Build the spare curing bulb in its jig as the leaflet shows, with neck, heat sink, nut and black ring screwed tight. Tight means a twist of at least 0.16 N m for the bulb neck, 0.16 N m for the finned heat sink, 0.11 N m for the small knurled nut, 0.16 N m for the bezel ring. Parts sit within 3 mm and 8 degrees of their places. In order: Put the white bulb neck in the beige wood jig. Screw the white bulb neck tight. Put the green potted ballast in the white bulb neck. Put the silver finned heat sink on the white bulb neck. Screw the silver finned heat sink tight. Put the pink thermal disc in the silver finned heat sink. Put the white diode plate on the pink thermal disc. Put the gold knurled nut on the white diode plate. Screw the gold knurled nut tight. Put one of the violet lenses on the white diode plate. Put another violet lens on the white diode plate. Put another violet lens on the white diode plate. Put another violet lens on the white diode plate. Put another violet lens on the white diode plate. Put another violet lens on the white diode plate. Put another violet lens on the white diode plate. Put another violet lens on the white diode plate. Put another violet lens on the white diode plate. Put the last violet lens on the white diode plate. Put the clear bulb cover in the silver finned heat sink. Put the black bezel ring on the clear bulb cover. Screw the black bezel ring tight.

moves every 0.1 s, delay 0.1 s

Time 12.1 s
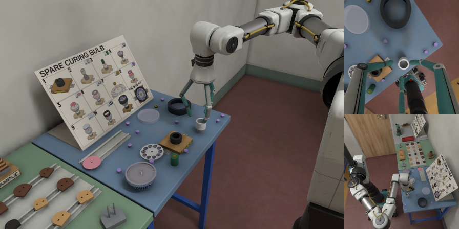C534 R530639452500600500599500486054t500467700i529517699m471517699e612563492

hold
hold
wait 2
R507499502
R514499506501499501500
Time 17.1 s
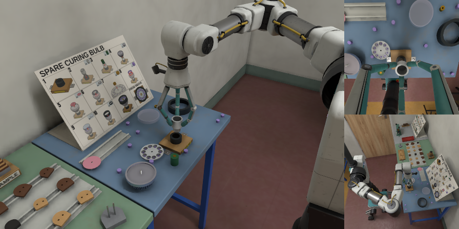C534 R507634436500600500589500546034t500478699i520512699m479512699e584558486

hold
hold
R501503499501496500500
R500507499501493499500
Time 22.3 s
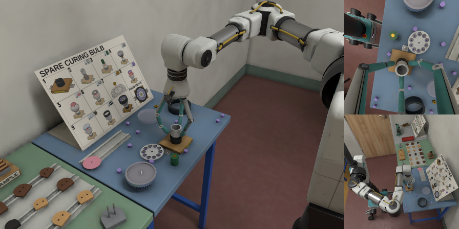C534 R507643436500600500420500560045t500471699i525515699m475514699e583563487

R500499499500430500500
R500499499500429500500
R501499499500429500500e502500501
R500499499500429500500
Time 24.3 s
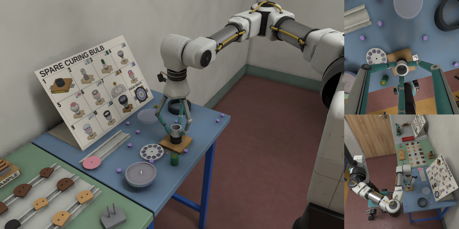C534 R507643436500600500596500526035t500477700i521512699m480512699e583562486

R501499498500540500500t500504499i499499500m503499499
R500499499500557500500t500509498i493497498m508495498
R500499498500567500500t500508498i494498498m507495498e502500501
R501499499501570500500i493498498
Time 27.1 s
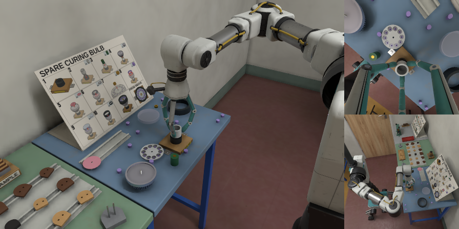C534 R507644436500600500539500592036t500476700i522511700m480514700e584564487

Rt500498500i501502500m498501500
Rt500495500i503503500m496502500
Rm496501500
hold
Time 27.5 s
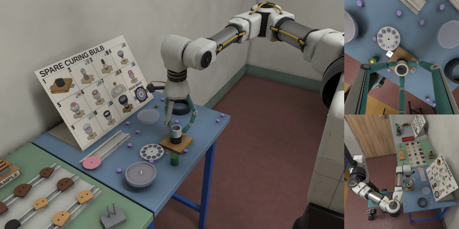C534 R507644436500600500545500589043t500472700i525513700m477515700e583564486

hold
R500499498500492500500
R500499498500481500500
R500499498500464500500e502499501
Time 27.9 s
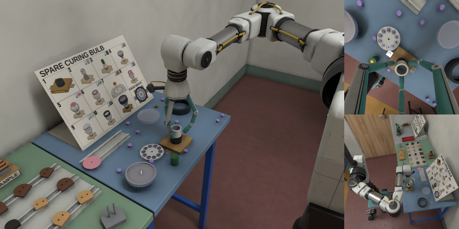C534 R507644436500600500540500591046t500470700i526514700m475515700e583564486

R500499499500448500500
R500499499500436500500
R500498499500431500500e504499502
R500499499500430500500
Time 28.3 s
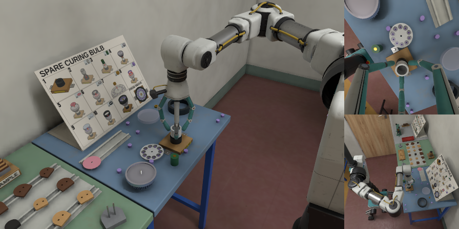C534 R507644436500600500480500598046t500470700i526514700m475515700e583563487

R501499499500429500500
R500499499500429500500e501500500
R500498499500429500500
R500498499500430500500
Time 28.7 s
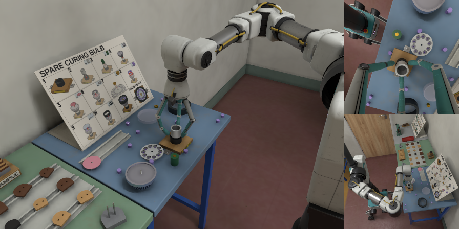C534 R507644436500600500408500540046t500470700i526514700m475515700e583563487

R500499498500430500500e502499501
R500499499500430500500
R500499499500429500500
R500499498500429500500e502500501
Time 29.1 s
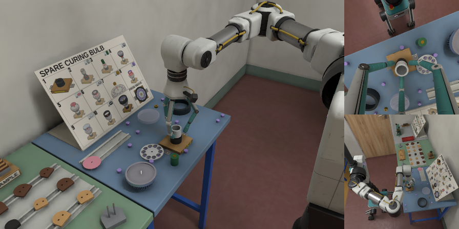C534 R507644436500600500409500458046t500470700i526514700m475515700e583563487

R501499498500429500500
R501499498501429500500
R500499498501429500500e500499500
R500499499500430500500
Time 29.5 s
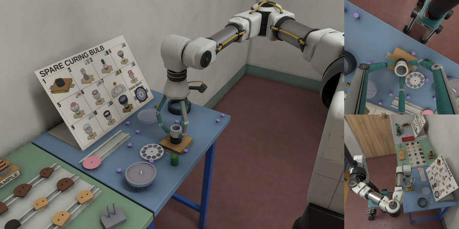C534 R507644436500600500472500404046t500470700i526514700m475515700e583563486

R500498499500430500500
R501499499500430500500e501500500
R501499499500429500500
R500499499500429500500
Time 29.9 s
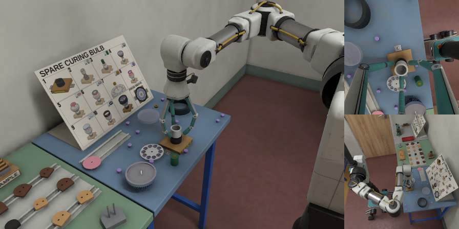C534 R508644436500600500544500410046t500470700i526514700m475515700e583562486

R500499498500429500500t500501500i499500500m501499500e502500501
R500499498500430501500t500506500i495498500m505497500
R500498498500430501500
R500499499500437500500t500506500i495497500m505497500
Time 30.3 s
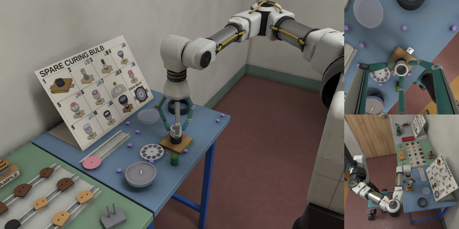C534 R507644436500600500596500474040t500474700i523513700m478513700e583562487

R500499499500448500500t500506500i495497500m505497500e501499500
R500499499500473500500t500501500i499499500m501499500
R501499499500501500500t500505498i494496498m507497498
R501500499500530500500t500508497i490493496m511495496
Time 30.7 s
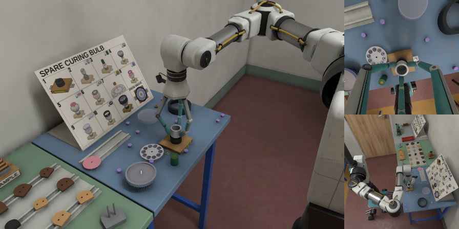C534 R507643436500600500596500527035t500476700i521513700m479511700e583562486

R501500499500551500500
R500499499501564500500m509494497e502500501
R501499499501569500500i490496497
R500499499501570500500m508494497
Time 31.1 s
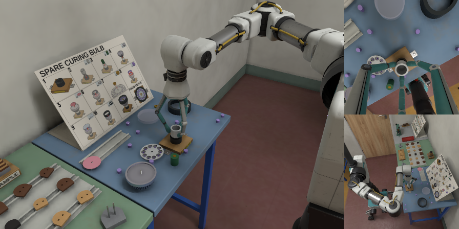C534 R507644436500600500595500468033t500477699i521511699m481512700e583562486

R501499499500571500500e502501501
R501499499500571500500
R501499499500571500500
R501499498500570500500e501501500
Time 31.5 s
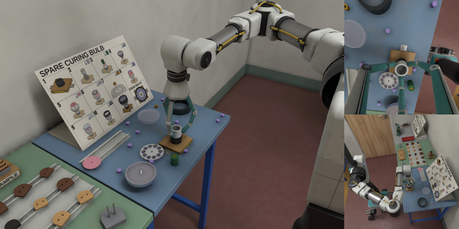C534 R507644436500600500529500404033t500477699i520511699m480511699e583563487

R501499498500570500500
R501499498500571500500
R501499498500571500500e502501501
R501499498500571500500
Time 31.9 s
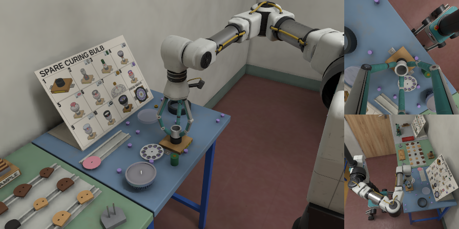C534 R507644436500600500457500410033t500477699i520512699m480511700e583563487

R501499498500571500500
R500499498500571500500e502500501
R500499498500571500500
R500499498500570500500
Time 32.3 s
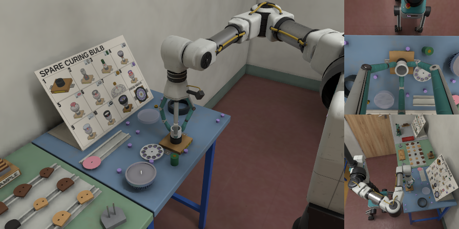C534 R507644436500600500404500473033t500477699i520512699m480512699e583563486

R500499498500570500500e502501501
R501499498500570500500
R501499498500571500500
R500499498500571500500e504502502
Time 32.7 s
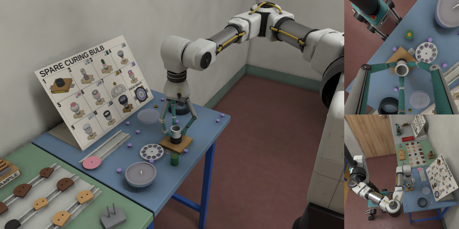C534 R507644436500600500422500563033t500478699i520512699m480512699e583564486

R500499499500571501500
R500499499500571500500
R500499498500571500500t500506498i491496497m509493497e502501501
R500499499500563500500t500503499i496498499m504497499
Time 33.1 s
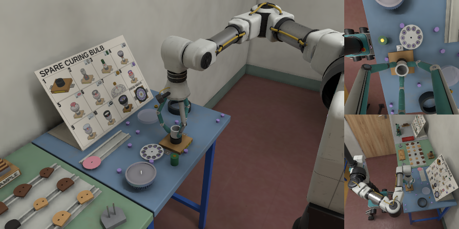C534 R507644436500600500485500599033t500478699i520512699m481512699e583564487

R500498499500552500500t500499500i499500500m499500500
R500498499500534500500i501500500m499501500
R501499499500518500500t500498500i501501500m498501500
Rt500498500i502502500m498501500
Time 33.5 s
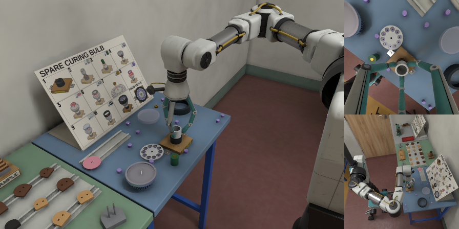C534 R507644436500600499542501591036t500476699i521512700m479513700e583564487

Rt500497500i503502500m497501500
Rt500496500i503502500m496502500
R500499498m497501500
R500499498501498500500t500498500
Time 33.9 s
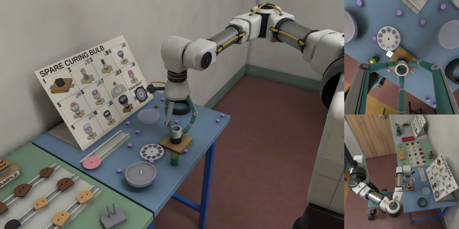C534 R507644436500600500544500590044t500472699i524515700m476515700e584564487

R500499498501488500500i501500500
R500499499500475500500
R500499499500457500500e503498501
R500499499500443500500
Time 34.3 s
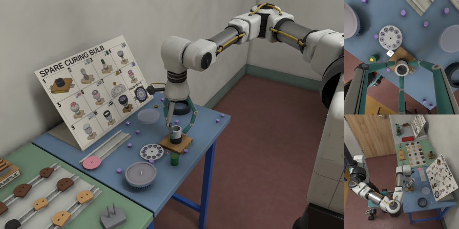C534 R507644436500600500528500596046t500471699i525515700m475515700e583564487

R500498499500434500500
R501499498500430500500e501499500
R501499499500429500500
R501499499500429500500
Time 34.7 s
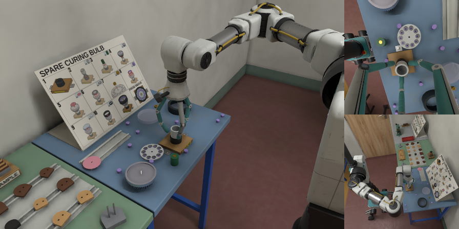C534 R507644436500600500452500588046t500471699i525515700m475515700e583564487

R500498499500430500500e502500501
R500499499500430500500
R500499499500430500500
R500499498500429500500e502499501
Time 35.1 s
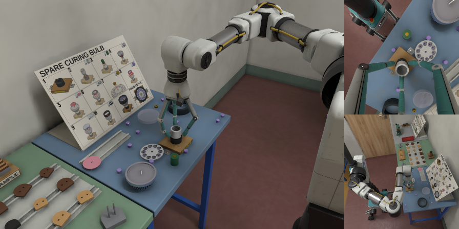C534 R507645436500600500402500522046t500471699i525515700m475515700e583564487

R500498498500429500500
R500499498500429500500
R500498499500430500500e501499500
R500499499500430500500
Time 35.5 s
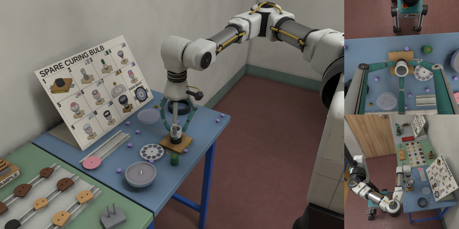C534 R507644436500600499419500441046t500471699i525515700m475515700e583564487

R500499499500429500500
R500499498500429500500e500499500
R500499499500429501500
R500498499500430501500
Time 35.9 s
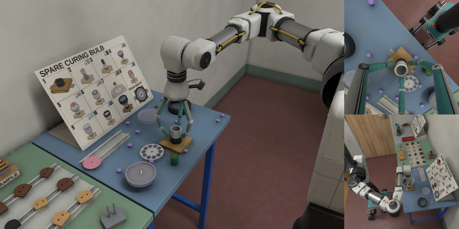C534 R507644436501600500491500400046t500471699i525515700m475515700e583563486

R501499499500430501500e503499501
R500499499501430500500
R500499499501429500500
R500499498501429500500t500502500i497498500m503498500
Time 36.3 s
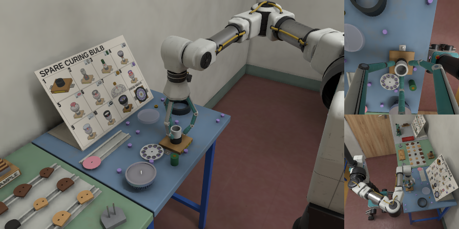C534 R507644436500600500568500427046t500471699i525515700m475515700e583563486

R501499498500429500500t500504500i496497500m505497500e501499500
R501499498500431500500t500504500i496497500
R500498499500441500500t500504500i495497500m505497500
R500499499500457500500t500504500i495498500m505497500
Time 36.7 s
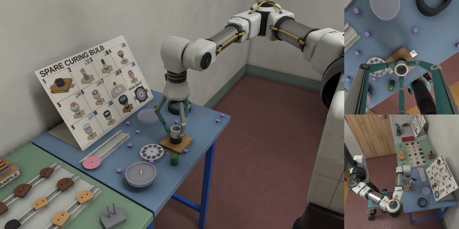C534 R507644436500600500600500502037t500475699i522512700m479512700e583562486

R500499499500485500500t500504500i499500500m505497500
R500499499500512500500t500503499i496496498m506498498
R501499499500539500500t500506498i491492496m511495496e501499500
R500499499500557500500t500507498i489492496m511494496
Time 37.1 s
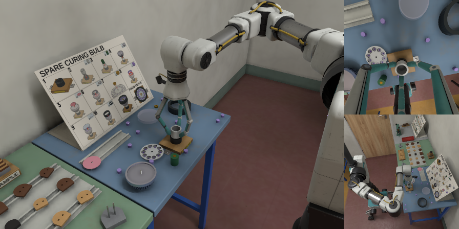C534 R507644436500600500599500516034t500476699i521512700m481512700e583563486

R500499499500567500500i489495497m509494497
R500499499500570500500t500508498i488495497m510493497e502501501
R500499499501571500500
R501499499501571500500m510493496
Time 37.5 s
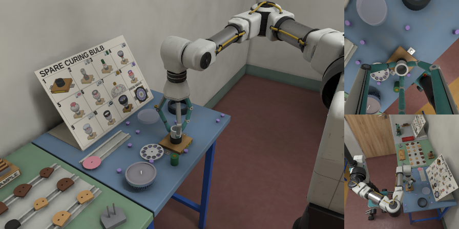C534 R507645436500600500582500442032t500477699i520511699m482511700e583563486

R501499499500571500500m511492496e503501501
R501499499500570500500t500508498i488494497
R501499499500570500500t500509497i487494496m513492495
R501499499500571500500t500510497i486493496m514492495e501501500
